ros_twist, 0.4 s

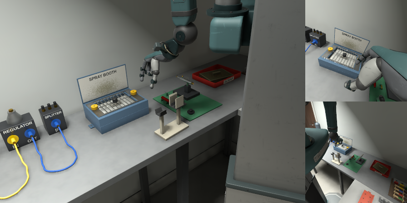R 128 462 195, -30 25 -92, 64 77 0, 39, tips 15 10 124, 15 84 125, 7 43 74. Camera -653 119 590, 80 33 -49, 35 -93 -7

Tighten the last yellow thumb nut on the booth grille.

finished: true
